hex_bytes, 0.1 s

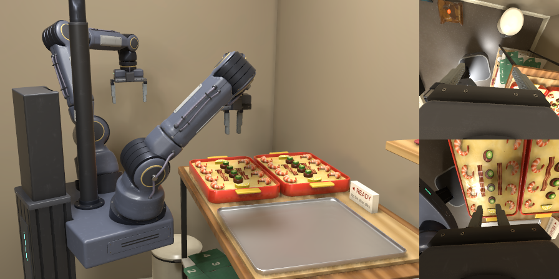R 80 383 1589, 0 100 0, 97 0 24, 29. L -318 336 1909, 0 100 0, 95 0 31, 110. Base. Camera 601, 0 25 97, 100 0 0

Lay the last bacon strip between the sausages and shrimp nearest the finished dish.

done
